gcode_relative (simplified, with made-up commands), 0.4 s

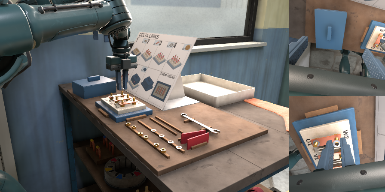R 495 119 94, 0 0 -100, 100 0 0, 15. L 498 321 266, 0 0 -100, 0 -100 0, 110. Base. Camera 79 -711 355, 50 81 -31, 85 -53 0

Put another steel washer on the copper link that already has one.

T1 G91 G1 X-0.1 Y0.5 Z-2.6 A0.0 B0.0 C0.0 S11.7
